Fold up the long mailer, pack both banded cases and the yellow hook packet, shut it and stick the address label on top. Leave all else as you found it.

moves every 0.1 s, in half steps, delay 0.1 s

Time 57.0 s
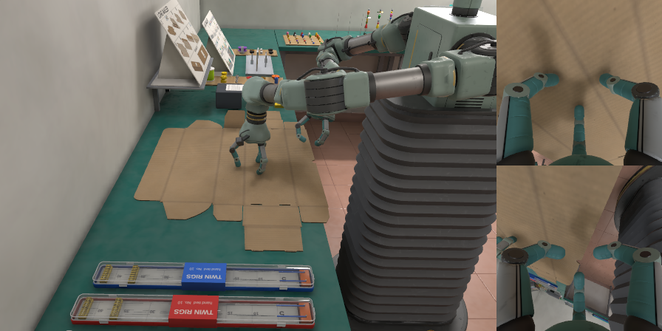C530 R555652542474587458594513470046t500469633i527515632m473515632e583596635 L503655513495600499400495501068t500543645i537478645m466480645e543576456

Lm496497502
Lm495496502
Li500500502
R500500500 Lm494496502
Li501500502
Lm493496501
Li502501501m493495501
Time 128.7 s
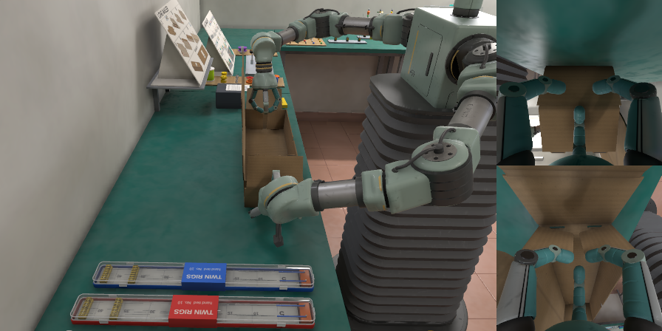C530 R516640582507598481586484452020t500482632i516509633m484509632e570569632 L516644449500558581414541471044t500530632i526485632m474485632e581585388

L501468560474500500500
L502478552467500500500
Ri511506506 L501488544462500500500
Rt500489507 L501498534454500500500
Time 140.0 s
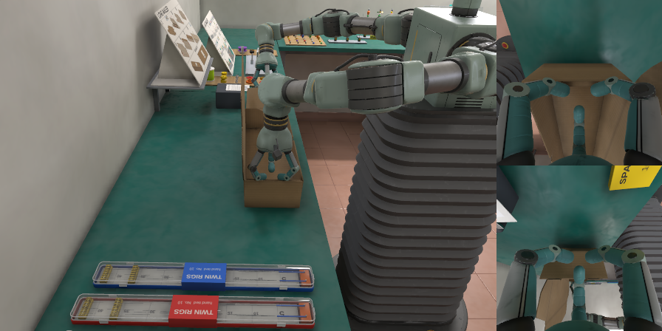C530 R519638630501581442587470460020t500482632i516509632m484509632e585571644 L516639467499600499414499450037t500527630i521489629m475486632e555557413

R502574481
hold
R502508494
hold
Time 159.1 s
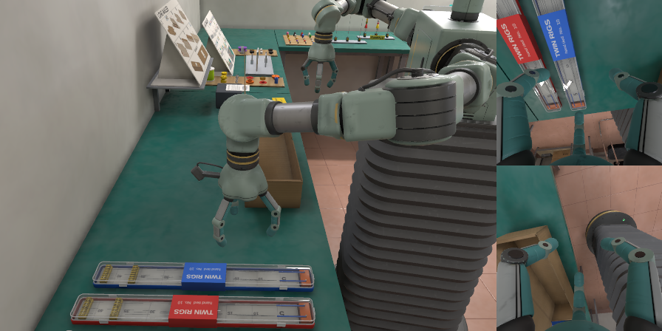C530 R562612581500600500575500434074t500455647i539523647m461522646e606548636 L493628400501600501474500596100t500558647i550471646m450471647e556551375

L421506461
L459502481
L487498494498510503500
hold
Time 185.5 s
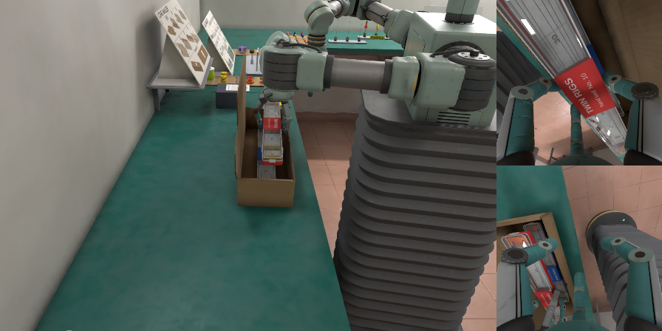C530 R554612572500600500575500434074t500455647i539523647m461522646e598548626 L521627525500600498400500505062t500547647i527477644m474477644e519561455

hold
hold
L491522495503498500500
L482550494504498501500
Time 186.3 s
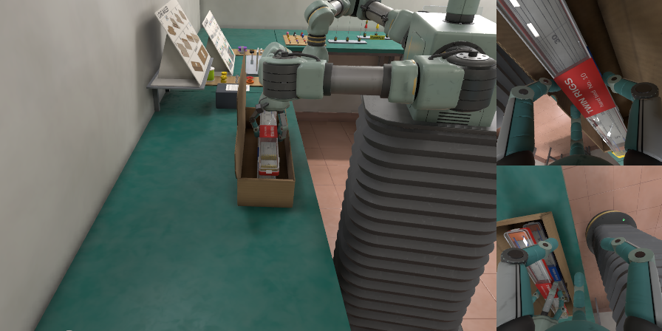C530 R554612572500600500575500434074t500455647i539523647m461522646e598548626 L519636525500600500400500504062t500547647i527477645m474477645e519568455

L501560498
L501544498
L502526497
hold
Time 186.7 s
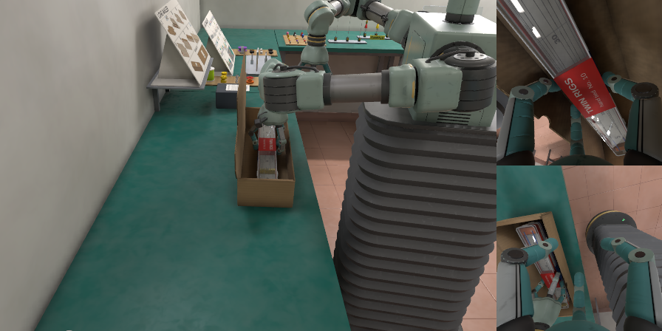C530 R554612572500600500575500434074t500455647i539523647m461522646e598548626 L518647525500600500400500504062t500547647i527477645m474477645e520575455

hold
hold
hold
hold
hold
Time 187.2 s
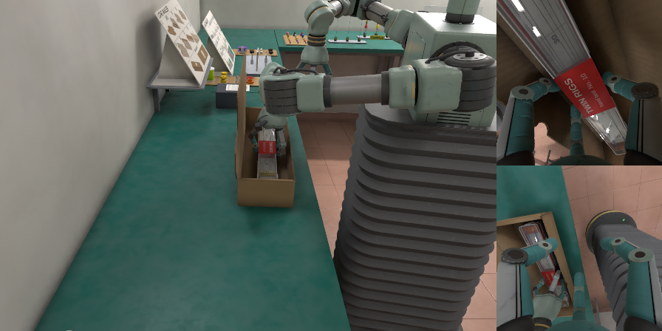C530 R554612572500600500575500434074t500455647i539523647m461522646e598548626 L518648525500600501400500504062t500547647i527477645m474477645e520576455

L501498496
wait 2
L501500496t500496500i500502500m500502500
Lt500501500i500501500m501500500
Lt500502500i501499501m499499501
Lt500503500i503499502m497499502
Lt500503500i504498501m496498501
Lt500505500i510497501m490497501
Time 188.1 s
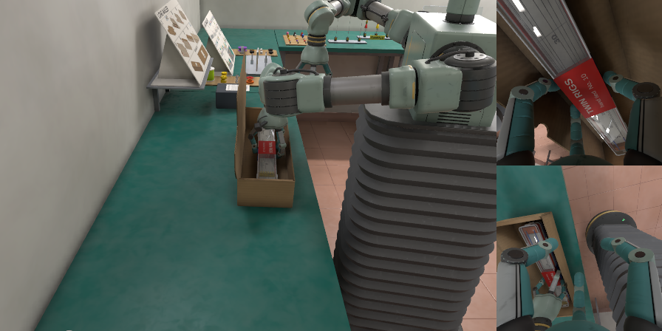C530 R554612572500600500575500434074t500455647i539523647m461522646e598548626 L518649524500600501400500504067t500550647i528476646m472476646e520576455

Lt500502500i512498501m488498501
Li512499501m488499501
Li509500500m491500500
hold
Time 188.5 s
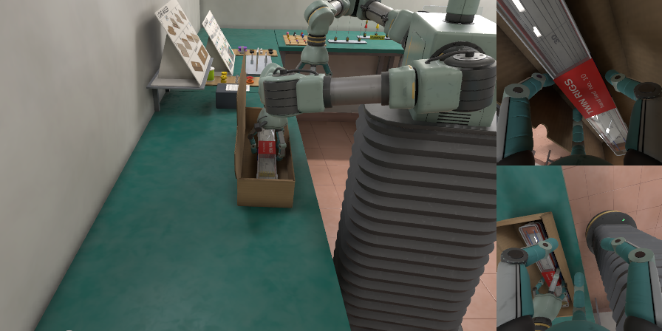C530 R554612572500600500575500434074t500455647i539523647m461522646e598548626 L518649524500600501400500504083t500553647i541474647m460474647e520576455

Lm496500500
Li502500500m498500500
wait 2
L501482498
L501456498
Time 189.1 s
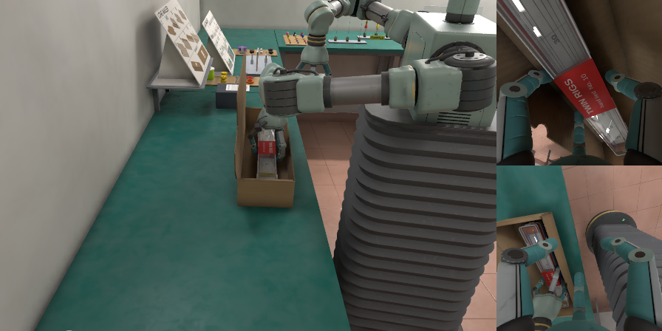C530 R554612572500600500575500434074t500455647i539523647m461522646e598548626 L518649524500600501400500504088t500552647i545474647m455474647e520576455

L502422497
L507388495
L528374484
L563382466
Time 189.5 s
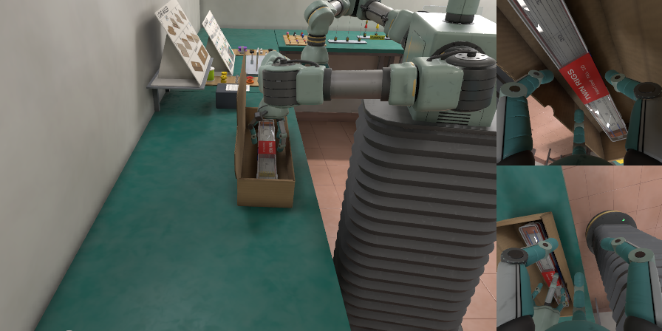C530 R554612572500600500575500434074t500455647i539523647m461522646e598548626 L519638524500600501400500504088t500552647i545474647m455474647e519570454

L596402446
L620422432
L609442436
L576464456
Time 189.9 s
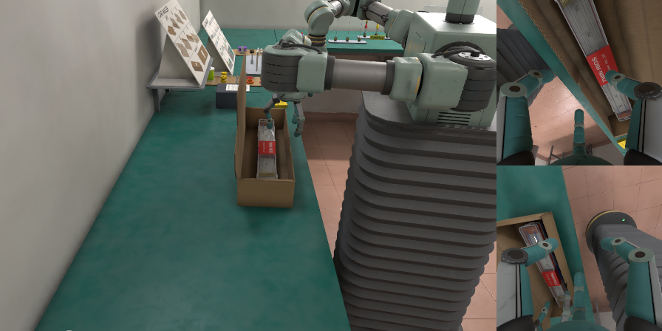C530 R554612572500600500575500434074t500455647i539523647m461522646e598548626 L532623517499600501400499504088t500552647i545474647m455474647e518560449

hold
hold
hold
hold
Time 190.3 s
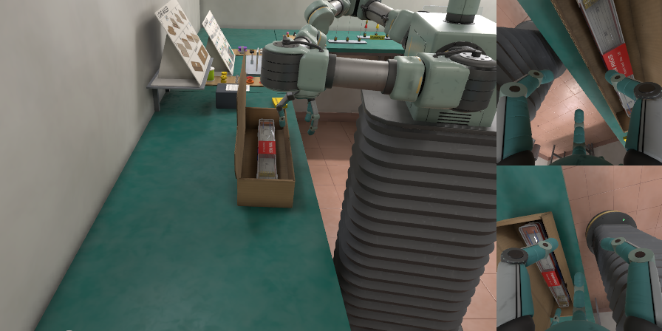C530 R554612572500600500575500434074t500455647i539523647m461522646e598548626 L539620514500600501400499504088t500552647i545474647m455474647e517558446

hold
B499496502
B497485508
B495471515
B493459521
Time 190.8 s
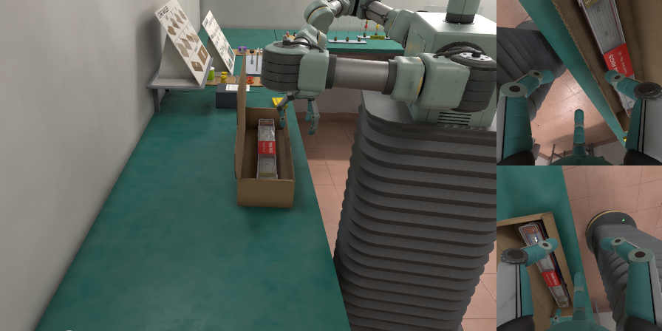C530 R554612572500600501576500435074t500455647i539523647m461522646e598548628 L539620514500600501400500503088t500552647i545474647m455474647e518558448

B492453524
B492455523
B493465518
L499498489 B496481510
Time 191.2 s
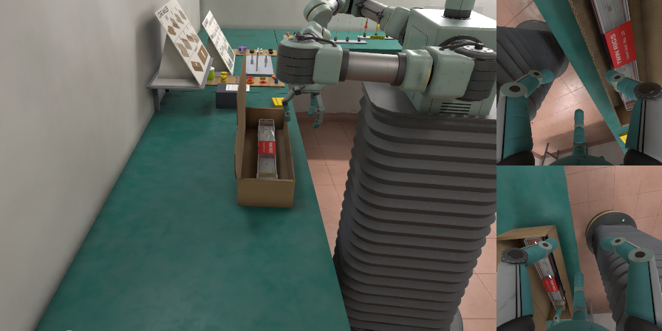C530 R556612586500600500580500440074t500455647i539523647m461522646e595548642 L544620527500600500400500497088t500552647i545474647m455474647e527558458

hold
hold
hold
hold
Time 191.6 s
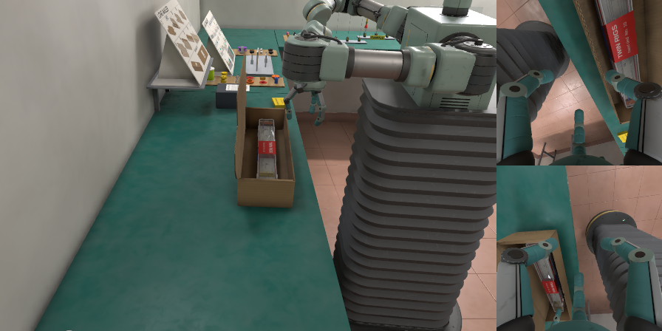C530 R555612588500600501581500441074t500455647i539523647m461522646e593548645 L545620528500600501400500495088t500552647i545474647m455474647e529558459

hold
hold
hold
hold
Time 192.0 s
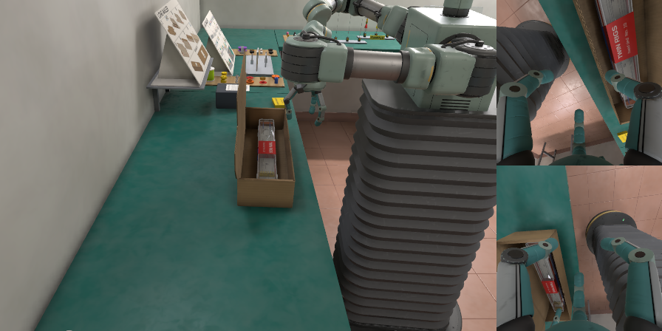C530 R556612589500600500581500441074t500455647i539523647m461522646e594548646 L545620529500600500400500495088t500552647i545474647m455474647e529558460

hold
hold
L503498500
hold
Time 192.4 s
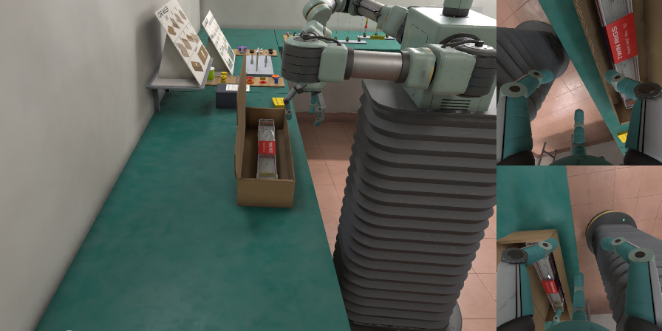C530 R555612588500600500581500441074t500455647i539523647m461522646e594548646 L545620528500600501400500495088t500552647i545474647m455474647e529558460

hold
R501500506500498500500t500499500 L501496488
R490510548500484500500t500491500i508504500m492505500 L497492442500494500500
R477524599500468500500t500484500i513508500m487508500 L496488389500486500500
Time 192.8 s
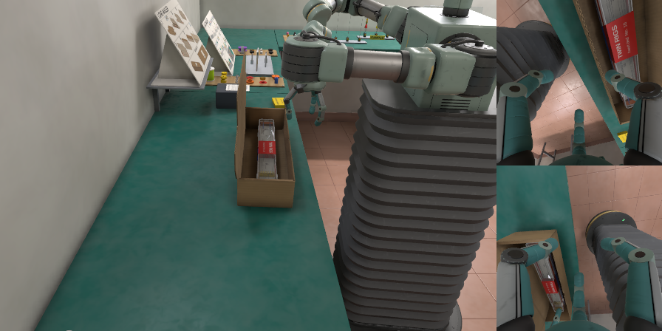C530 R555612588500600500581500441074t500455647i539523647m461522646e594548646 L545620529500600501400500495088t500552647i545474647m455474647e529558460

R470536644500454500500i512507500 L493484344500480500500
R467542668500446500500 L495482323500476500500
R465546676502442501500m497502500 L496480315500476500500
R465548679502442501500 L494480314500476500500
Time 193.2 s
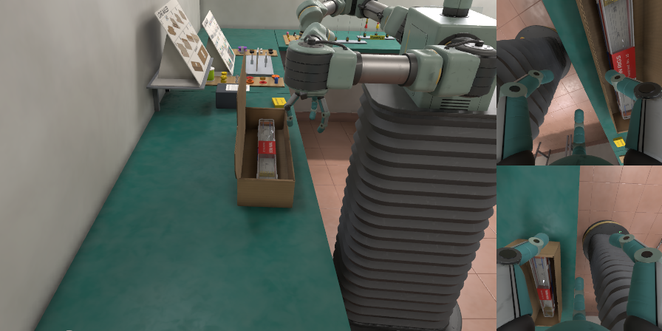C530 R551617605501600500591499458103t500440647i551530647m449529646e605552650 L544618510500600501401500487088t500552647i545474647m455474647e531557441

R465548679502442501500 L494480314498476499500
R464546678502442501500e510512503 L492482313498476499500
R464546678502442501500e491506498 L495482313498476499500
R464542671502444501500 L495482313498476499500
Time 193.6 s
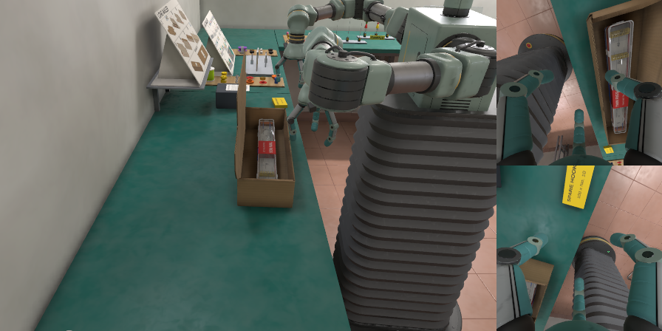C530 R545625632501600499599499486105t500439647i552530647m448530647e612555653 L542615483500600501403500474088t500552647i545474647m455474647e541556412

R475530628502458501500 L495482313498476499500
R486516576 L496482321498478499500
L499486366500484500500
R499498507503494502500 L500490419499490502500
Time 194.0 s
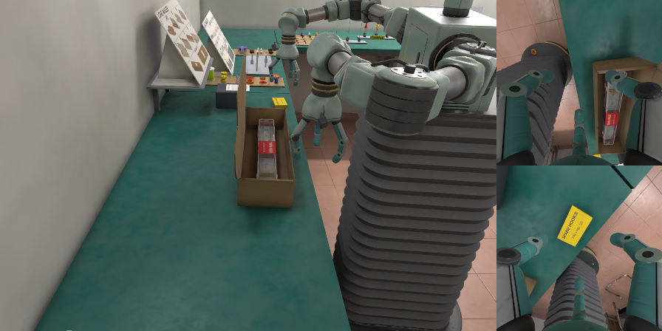C530 R540630654501600499599499510105t500439647i552530647m448530647e609556652 L541613455500600501407500463088t500552647i545474647m455474647e561554387

hold
R500498500
R500498500500500500500
hold
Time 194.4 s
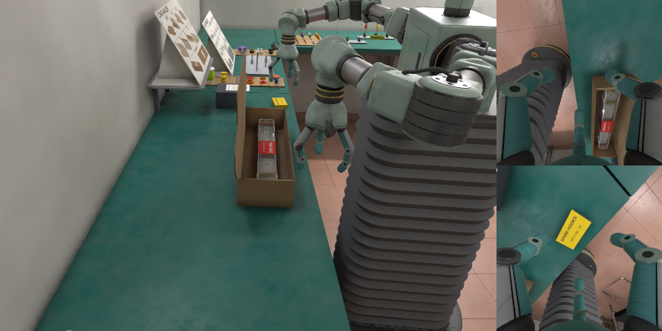C530 R540631655500600500599500513105t500439647i552530647m448530647e609556652 L541612445500600500409500459088t500552647i545474647m455474647e569554380

hold
R501532496500504500500
R498566493500506500500
R498594493
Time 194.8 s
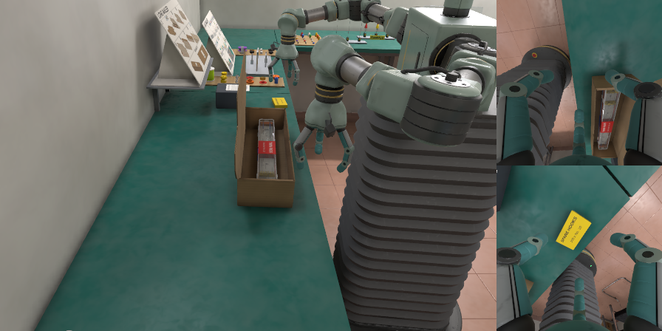C530 R540631655500600500599500512105t500439647i552530647m448530647e609556652 L541612445500600500409500459088t500552647i545474647m455474647e569554380

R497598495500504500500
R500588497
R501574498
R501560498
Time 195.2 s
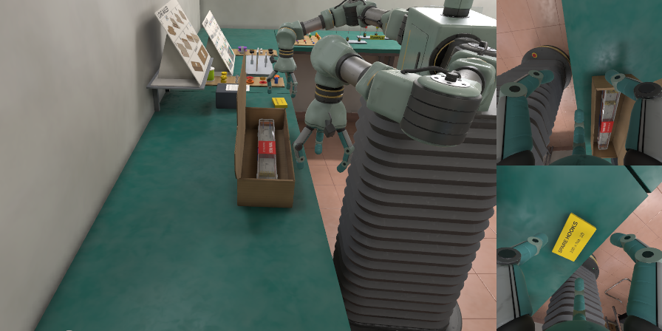C530 R539646655501600500600499510105t500439647i552530647m448530647e605561651 L541612445500600500409500459088t500552647i545474647m455474647e569554380

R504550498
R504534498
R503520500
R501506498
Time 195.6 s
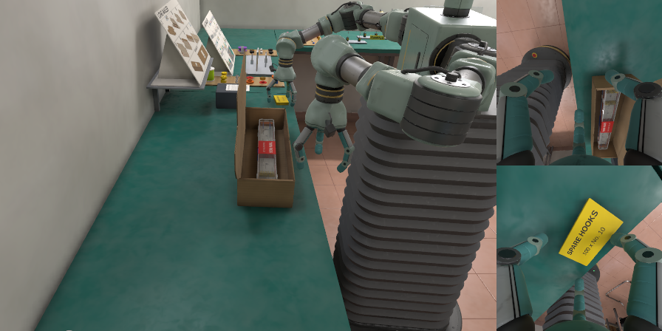C530 R539654655500600500600500509105t500439647i552530647m448530647e603565650 L541612445500600500409500459088t500552647i545474647m455474647e569554380

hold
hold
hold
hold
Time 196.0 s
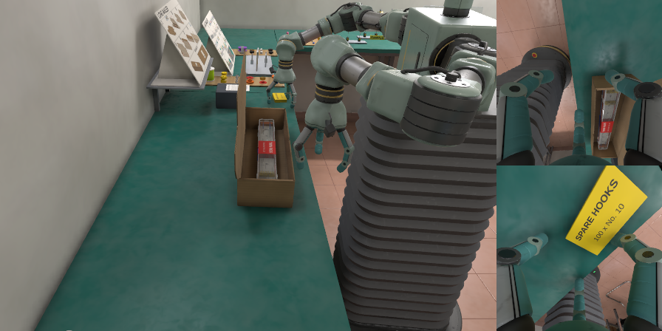C530 R539656655500600500600500509105t500439647i552530647m448530647e603565650 L541612445500600500409500459088t500552647i545474647m455474647e569554380

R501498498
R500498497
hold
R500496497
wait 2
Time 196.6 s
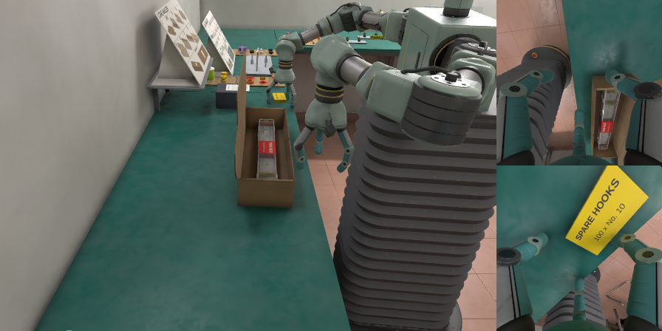C530 R539656655500600500600500509105t500439647i552530647m448530647e602565650 L541612445500600500409500459088t500552647i545474647m455474647e569554380

R503468500
R503438500
R503412500
R501406498
R501428498
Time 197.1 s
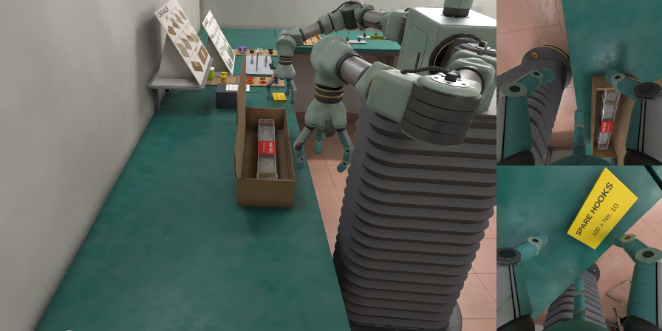C530 R539649655500600500600500510105t500439647i552530647m448530647e604563651 L541612445500600500409500459088t500552647i545474647m455474647e569554380

R501456498
hold
hold
hold
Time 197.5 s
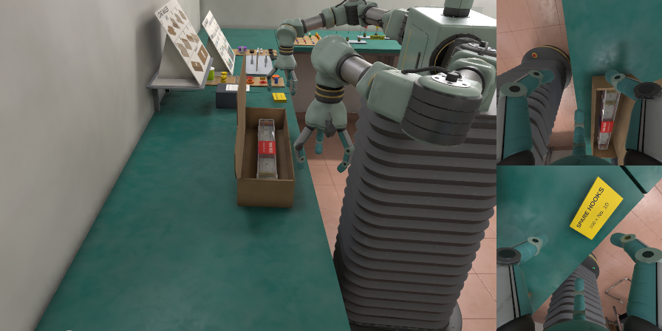C530 R539641655500600500600500509105t500439647i552530647m448530647e606560651 L541612445500600500409500459088t500552647i545474647m455474647e569554380

hold
R506496538500504500500e494494495
R509498576500506500500
R510514597500508500500
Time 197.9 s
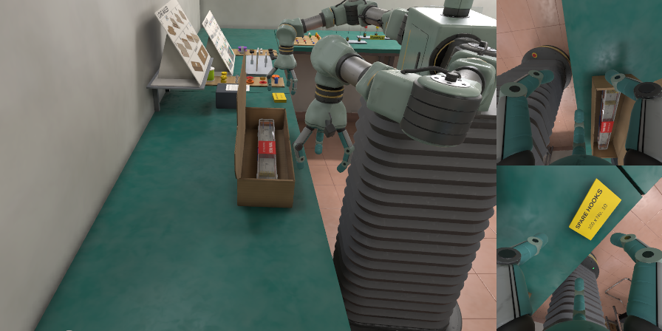C530 R539641657500600500600500509105t500439647i552530647m448530647e606560651 L541612445500600500409500459088t500552647i545474647m455474647e569554380

R508534593
R506554563502504501500
R504564537502502501500
R504564514
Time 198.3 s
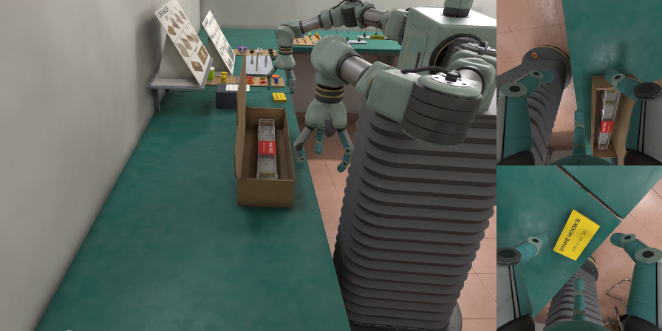C530 R540646670500600500600500506105t500439647i552530647m448530647e604562650 L541612445500600500409500459088t500552647i545474647m455474647e569554380

R503558502
R501540498
hold
hold
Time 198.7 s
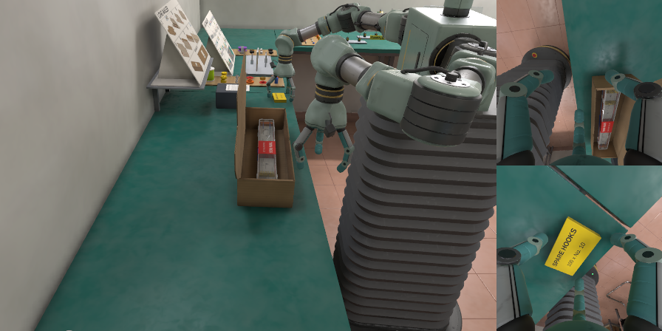C530 R540655671500600500600500505105t500439647i552530647m448530647e601566649 L541612445500600500409500459088t500552647i545474647m455474647e569554380

hold
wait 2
Rt500511500i493496500m507496500
Rt500514500i490494500m510494500
Ri490494500m510494500
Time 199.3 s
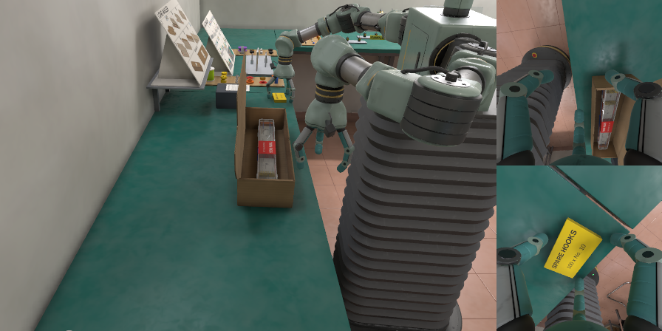C530 R540656671500600500600500505102t500441647i551530647m449530647e601567649 L541612445500600500409500459088t500552647i545474647m455474647e569554380

Ri491495500m509495500
Rt500502500i496497500m504497500
Rt500503500i496498500m504498500
Ri496498500m504498500
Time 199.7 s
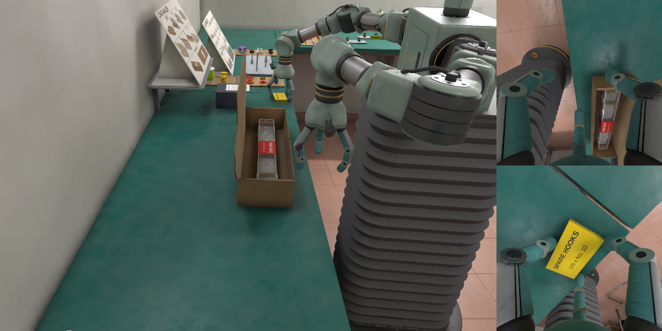C530 R540656671500600500600500505077t500453647i540523647m460523647e601567649 L541612445500600500409500459088t500552647i545474647m455474647e569554380

Rt500507499i492495499m508495499
Rt500509499i489493498m511493498
Rm509494498
Rt500510498i494494498m506494498
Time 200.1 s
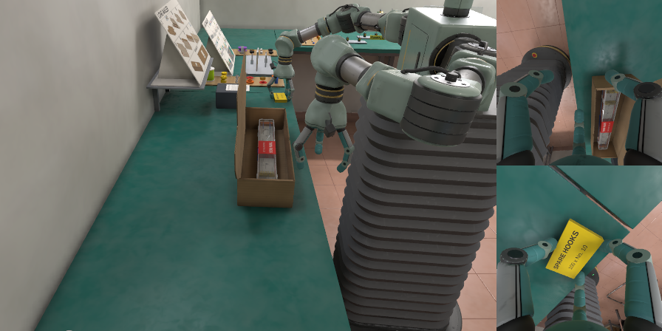C530 R540656671500600500600500505067t500455647i534521646m466521646e601567649 L541612445500600500409500459088t500552647i545474647m455474647e569554380

Rt500508498i498495499m502495499
Rt500507499i500495500m500495500
Rt500506499i502495500m498496500
Rt500505500i503497500m497497500
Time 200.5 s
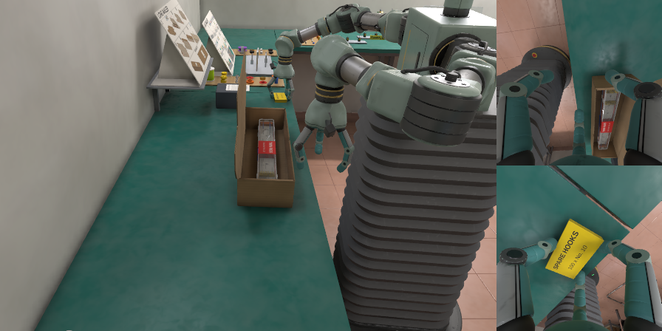C530 R540656671500600500600500505067t500455646i533521646m467521646e601567649 L541612445500600500409500459088t500552647i545474647m455474647e569554380

Rt500504500i503498500m497498500
Rt500506500i501496500m499496500
R502478497t500509499i499495500m500495500
R502444497m500494500
R502408484t500507499i500495500
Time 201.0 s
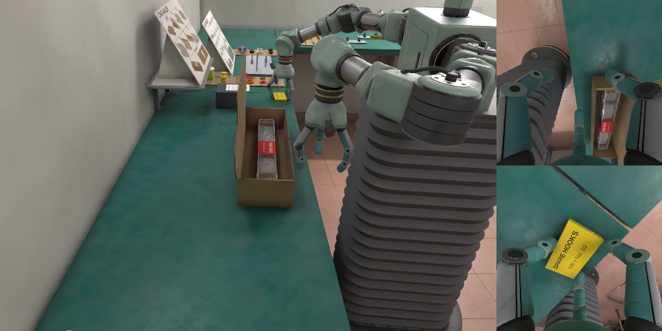C530 R540655671500600500600500505068t500454647i534521646m466521646e601566649 L541612445500600500409500459088t500552647i545474647m455474647e569554380

R500378464m499495500
R498366435
R495366407500502500500
R490388380t500508499i500494499m501495499
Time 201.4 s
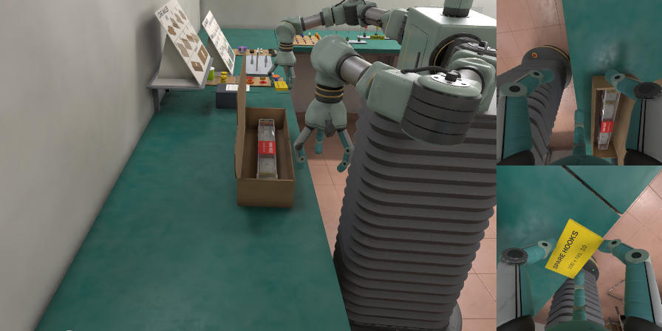C530 R540638666500600500600500505068t500454647i534521647m465520646e606560651 L541612445500600500409500459088t500552647i545474647m455474647e569554380

R483420357m501494499e491464495
R479454340500504500500
R474476329
R474490324498506499500
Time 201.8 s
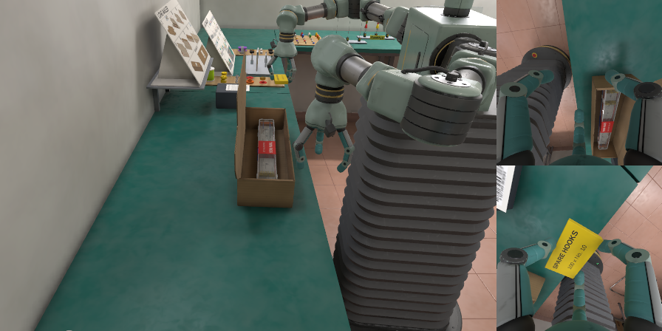C530 R537626645500600500600500504067t500454647i534520646m466520646e607554651 L541612445500600500409500459088t500552647i545474647m455474647e569554380

R473494321
R475496322498504499500
R475496322500504500500
R474498324499504502500e393492446
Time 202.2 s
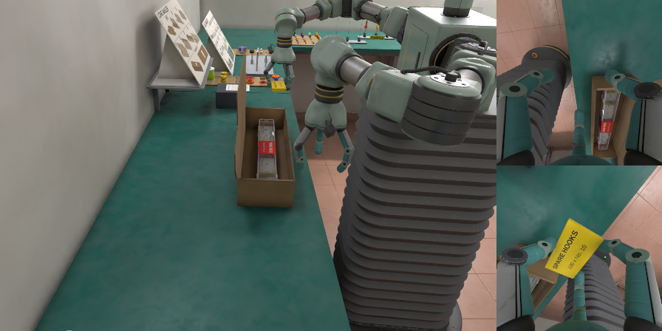C530 R533626618500600501600500502067t500454647i534520646m466520646e597553648 L541612445500600500409500459088t500552647i545474647m455474647e569554380

R472498322499506502500e389494438
R472498322e386496428
R474498324498506499500e382496414
R474498324
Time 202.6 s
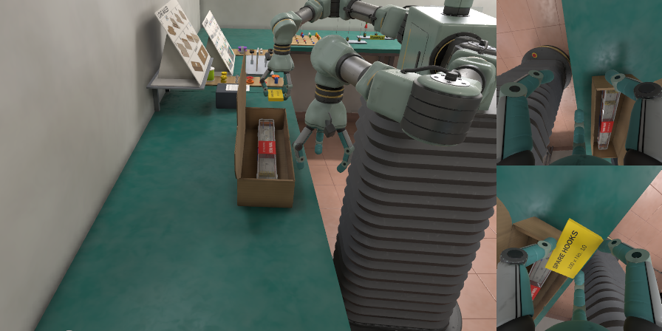C530 R528626592500600501600500499067t500454647i534520646m466520646e581551639 L541612445500600500409500459088t500552647i545474647m455474647e569554380

R474496324498504499500
R474496324499504502500
R474498324499504502500 L503498500
R478498350499504502500
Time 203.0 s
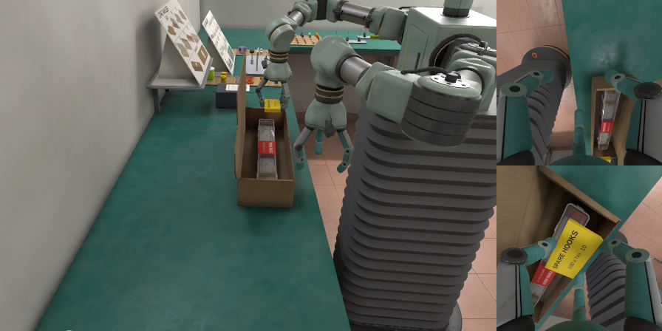C530 R524625565500600500600500497067t500454647i534520646m466520646e564551624 L541612445500600500409500459088t500552647i545474647m455474647e569554380

R487498400
hold
hold
hold
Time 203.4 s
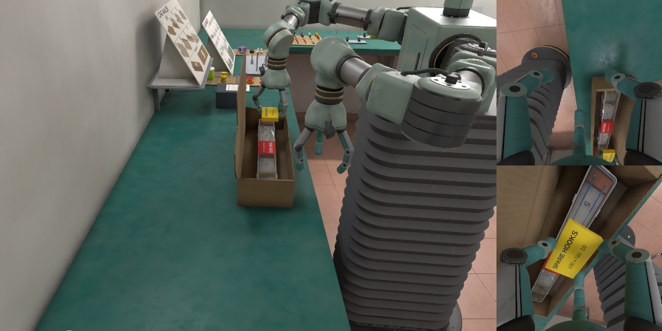C530 R521626549500600501600500495067t500454647i534520646m466520646e554552611 L541612444500600500409500459088t500552647i545474647m455474647e569554380

hold
hold
hold
hold
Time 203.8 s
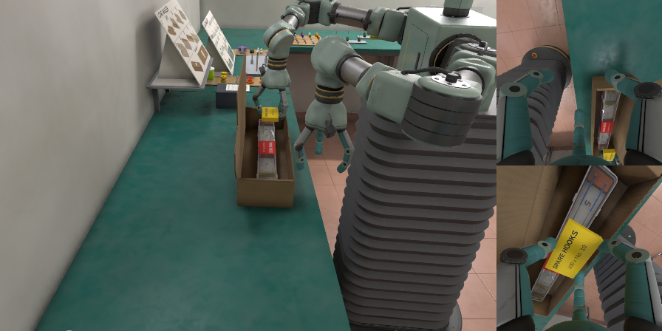C530 R521626549500600500600500495067t500454647i534520646m466520646e554552610 L541612444500600500409500459088t500552647i545474647m455474647e569554380

hold
R502498504
hold
hold
hold
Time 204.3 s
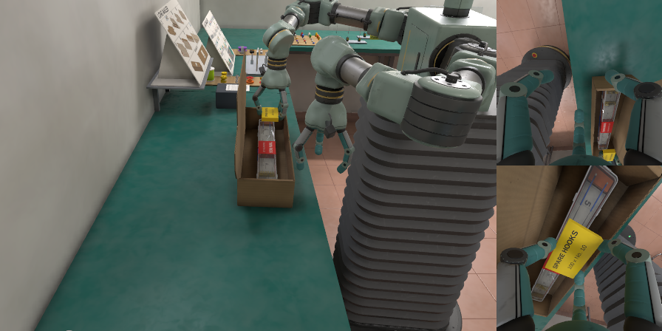C530 R521626549500600500600500496067t500454647i534520646m466520646e554552611 L541612444500600500409500459088t500552647i545474647m455474647e569554380

hold
R494528501
R489558501
R489582501
R492586501
